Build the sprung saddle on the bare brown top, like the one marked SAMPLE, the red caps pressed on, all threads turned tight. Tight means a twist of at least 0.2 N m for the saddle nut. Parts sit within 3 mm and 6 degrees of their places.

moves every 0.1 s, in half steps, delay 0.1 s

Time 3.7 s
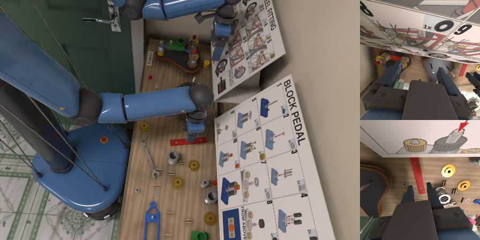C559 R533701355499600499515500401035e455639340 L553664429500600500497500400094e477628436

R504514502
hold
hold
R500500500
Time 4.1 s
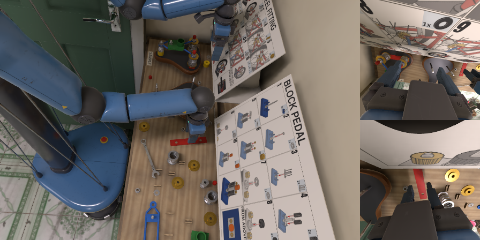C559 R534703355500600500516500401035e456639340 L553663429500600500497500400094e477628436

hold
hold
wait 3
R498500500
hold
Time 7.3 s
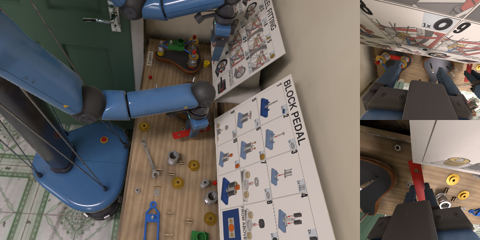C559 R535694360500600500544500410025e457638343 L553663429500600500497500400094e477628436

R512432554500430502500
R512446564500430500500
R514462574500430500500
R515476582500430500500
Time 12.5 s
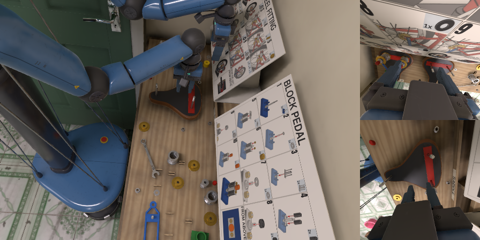C559 R520685391500600500600500497033e451639352 L553663429500600500497500400094e477628436

R390534434
R396538429
R410538427
R426538430
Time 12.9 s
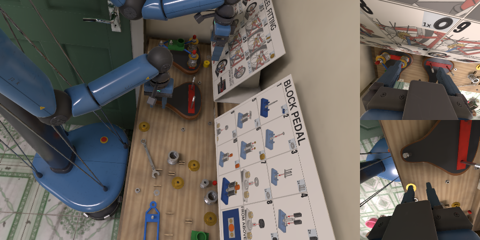C559 R497693376500600500600500497033e428647338 L553663429500600500497500400094e477628436

R448544450
R471546471500500500500
R490532488
R498516498
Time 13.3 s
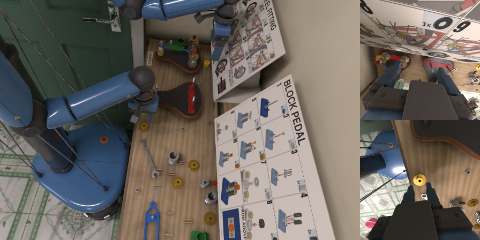C559 R490702368500600500600500497033e418648333 L553663429500600500497500400094e477628436

hold
hold
hold
R500524500
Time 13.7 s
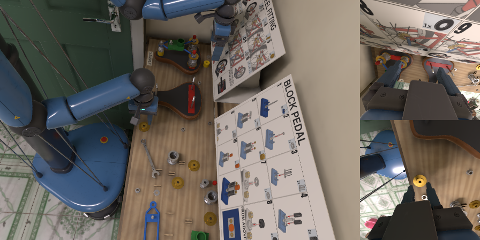C559 R490702368500600500600500497033e418648333 L553663429500600500497500400094e477628436

R500546500
R500548500
R500534500
R500518500
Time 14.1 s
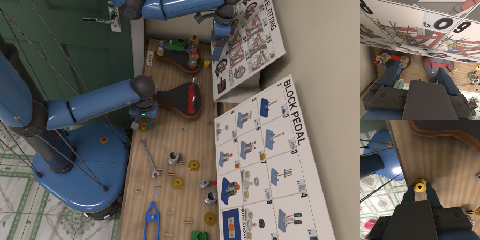C559 R490712368500600500600500497033e418648333 L553663429500600500497500400094e477628436

hold
hold
R498498500500500500482
hold
R500500500
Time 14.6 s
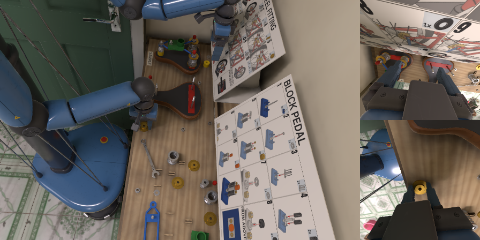C559 R490712368500600500600500497033e418648333 L553663429500600500497500400094e477628436

hold
hold
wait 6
R502500502
hold
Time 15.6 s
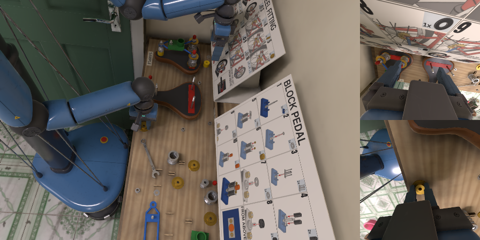C559 R490712368500600500600500497023e419648333 L553663429500600500497500400094e477628436

R500500500
hold
R500496500
R504468504
R514438512
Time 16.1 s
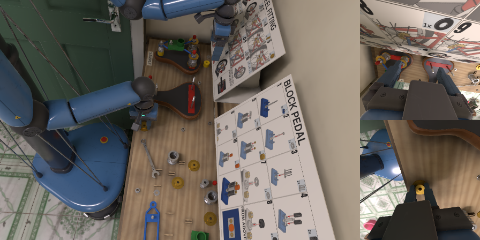C559 R490710369500600500600500497023e419648333 L553663429500600500497500400094e477628436

R543424535
R574422558
R590424569
R596428569
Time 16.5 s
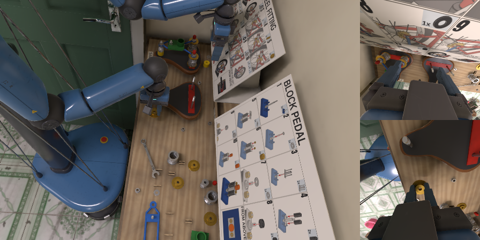C559 R504693379500600500600500497023e435645342 L553663429500600500497500400094e477628436

R598440561
R596452551
R581466537
R563480524
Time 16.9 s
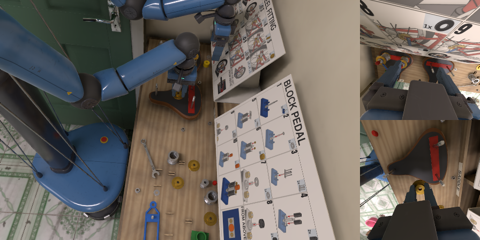C559 R525682391499600500600501497023e456637353 L553663429500600500497500400094e477628436

R538490513
R518496505
hold
hold
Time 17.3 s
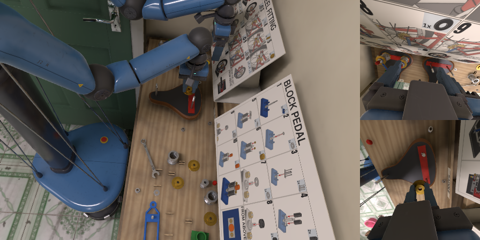C559 R530681393500600500600500497023e460633356 L553663429500600500497500400094e477628436

hold
hold
R519500481
R537500467
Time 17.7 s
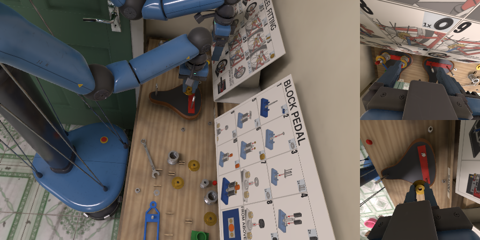C559 R532681391500600500600500497023e461633355 L553663429500600500497500400094e477628436

R531502473
R512506488
R502508498
R498508500
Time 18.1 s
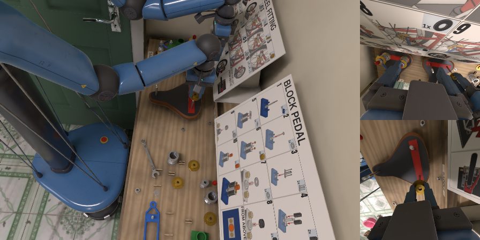C559 R536683387500600500600500497023e464632354 L553663429500600500497500400094e477628436

R498508500
R498510500
hold
hold
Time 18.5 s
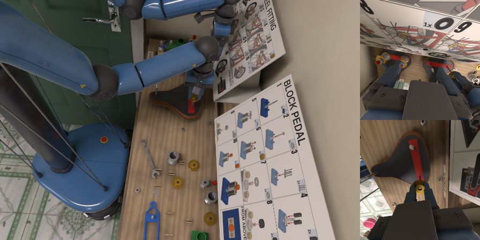C559 R536685388500600500600500497023e463632354 L553663429500600500497500400094e477628436

hold
hold
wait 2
R500524500
R500548500
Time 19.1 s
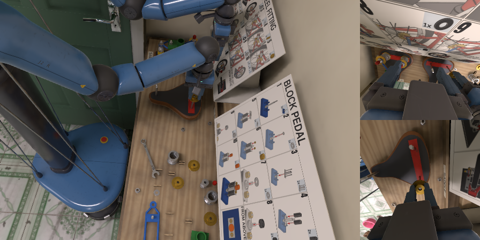C559 R536685388500600500600500497023e463632354 L553663429500600500497500400094e477628436

R500560500
R500560500
R500552500
R498540500
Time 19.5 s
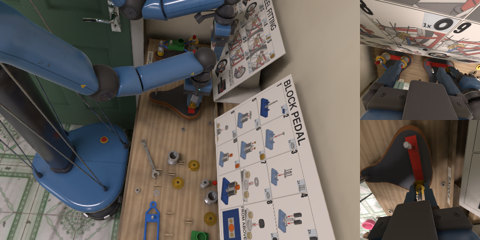C559 R536698388499600500600501497023e464632354 L553663429500600500497500400094e477628436

R498522500
hold
hold
R500498500500500500510
R500498500500500500508
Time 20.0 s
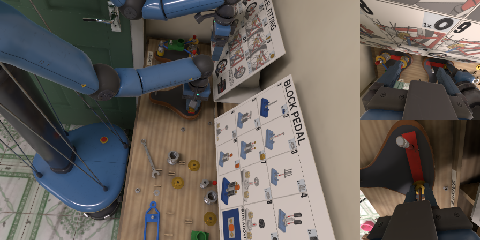C559 R536703388500600500600500497023e464632354 L553663429500600500497500400094e477628436

hold
hold
hold
hold
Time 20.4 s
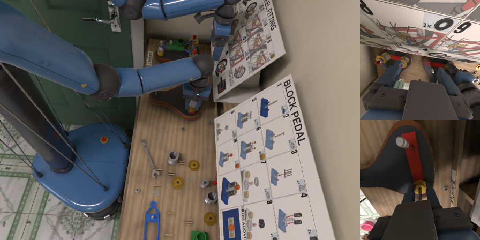C559 R536702388500600500600500497031e464632354 L553663429500600500497500400094e477628436

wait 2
R500470500
R500438500
R498408496500498500500
R493396484500494500500
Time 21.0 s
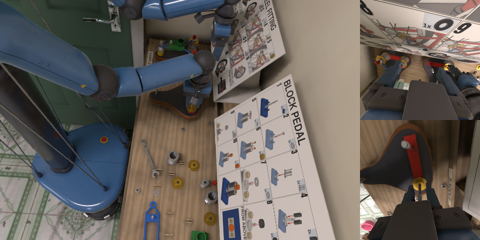C559 R536693388500600500600500497031e463633354 L553663429500600500497500400094e477628436

R480438445500482500500
R467494403498468502516
R460522381498458502500
R460528379500450500500
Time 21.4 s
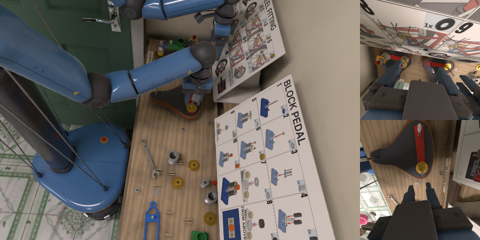C559 R531684373500600500599500515031e455639345 L553663429500600500497500400094e477628436

R460530379500448500500
R460528383500450500500
R462526391498456500500
R467528405498466500500
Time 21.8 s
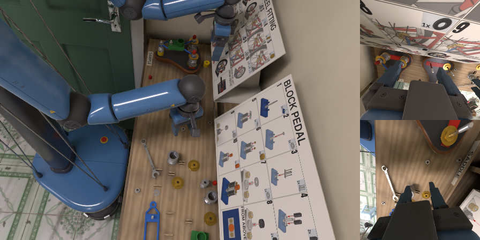C559 R522690347500600501587499550047e443644335 L553663429500600500497500400094e477628436

R478536435498478500500
R491542466498488500500
R498532488
R500516498
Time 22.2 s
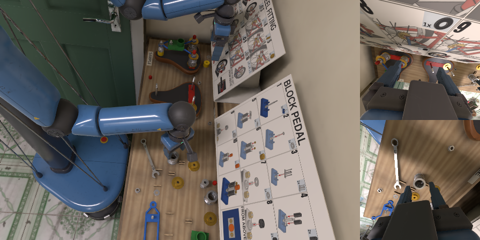C559 R518698335500600500578500562047e439645333 L553663429500600500497500400094e477628436

hold
hold
hold
R498500500
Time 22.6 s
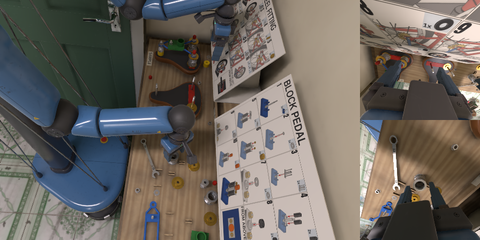C559 R519699335500600500578500562047e439645333 L553663429500600500497500400094e477628436

hold
hold
R500530500
R500558500
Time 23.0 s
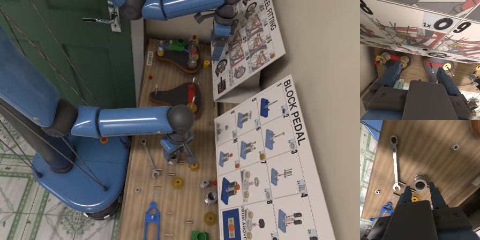C559 R519700335500600500578500562047e438645333 L553663429500600500497500400094e477628436

R500560500
R500544500
R500522500
hold
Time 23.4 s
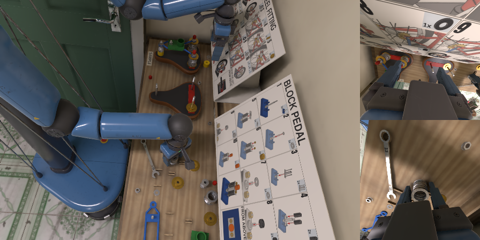C559 R518711335500600500578500562047e439645333 L553663429500600500497500400094e477628436

hold
R500498500500500500481
R500500500
hold
hold
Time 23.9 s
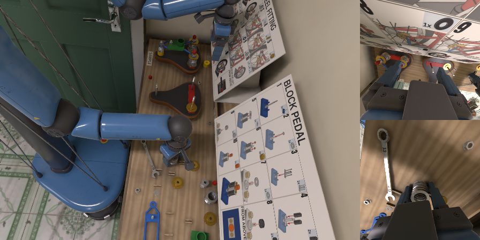C559 R519712335500600500578500562038e439645333 L553663429500600500497500400094e477628436

hold
hold
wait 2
R500470504
R503442516
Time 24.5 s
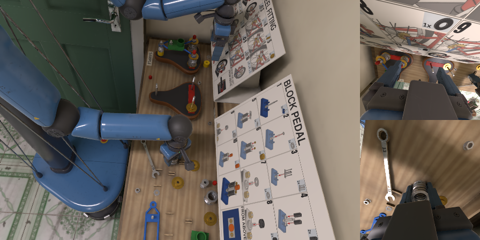C559 R519709335500600500578500562038e439645333 L553663429500600500497500400094e477628436

R510432550
R519432585
R523432605
R524436609
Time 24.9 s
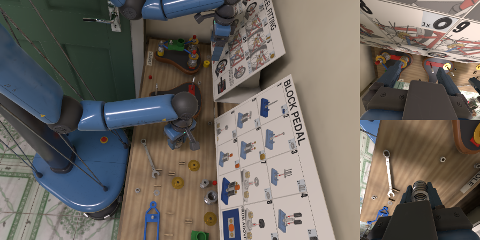C559 R522694351500600499578500562038e444644337 L553663429500600500497500400094e477628436

R524438607
R524442607
R521454605
R519468599
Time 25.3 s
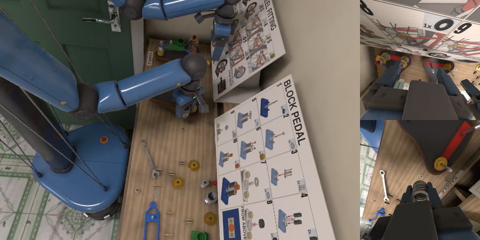C559 R527683375500600499578500562038e454639347 L553663429500600500497500400094e477628436

R517482581
R514494562
R507500536
R503500516
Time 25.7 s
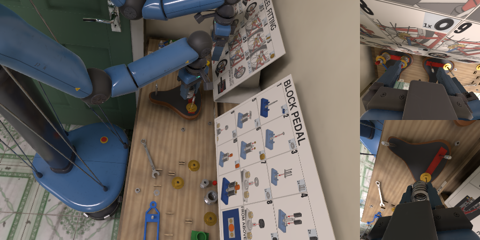C559 R530681389500600499578501562038e459634354 L553663429500600500497500400094e477628436

R500500504
hold
hold
hold
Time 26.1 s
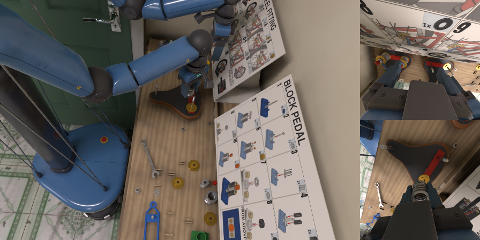C559 R530681389500600500578500562038e460634354 L553663429500600500497500400094e477628436

R520500493
R538500487
R530500491
R512504496
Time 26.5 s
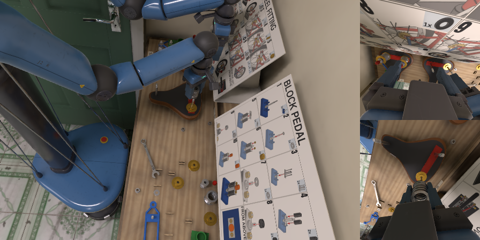C559 R535681388500600500578500562038e464632354 L553663429500600500497500400094e477628436

R502508498
R500508500
R498508500
R500508500
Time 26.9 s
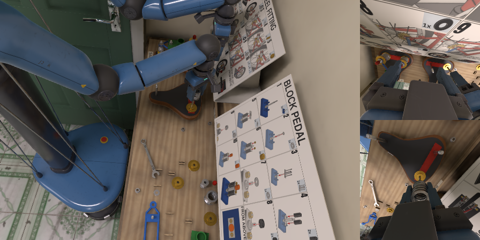C559 R536683388500600500578500562038e464632354 L553663429500600500497500400094e477628436

R500510500
R500514500
R498532500
R498552500
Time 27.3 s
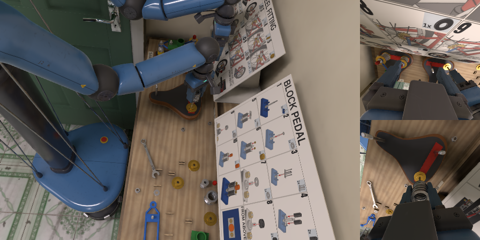C559 R536688387500600500578500562038e463632354 L553663429500600500497500400094e477628436

R498560500
R500556500
R500536500
R500516500
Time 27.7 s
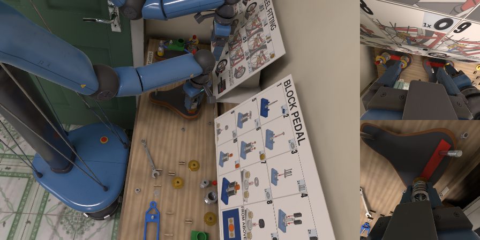C559 R536699388500600500578500562038e464632354 L553663429500600500497500400094e477628436

R500508500
R500506500
R500502500
R498500500
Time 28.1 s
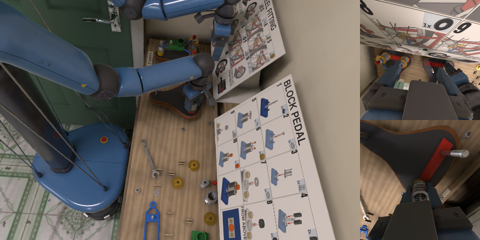C559 R536701388500600500578500562038e464632354 L553663429500600500497500400094e477628436

hold
hold
R500500500500500500510
R500500500500500500507
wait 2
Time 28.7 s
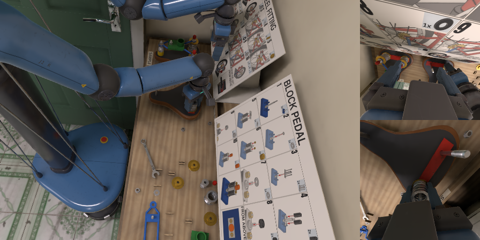C559 R536701388500600500578500562038e464632354 L553663429500600500497500400094e477628436

hold
hold
hold
hold
R498468500
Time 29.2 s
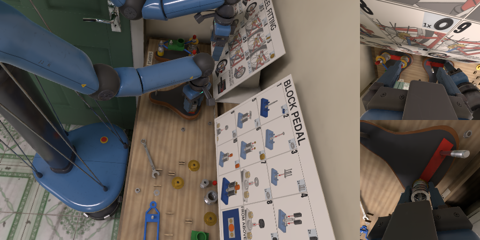C559 R536701388500600500578500562045e464632354 L553663429500600500497500400094e477628436

R498434498
R498406490500502500500
R495402472500506500500
R488446432500518500500
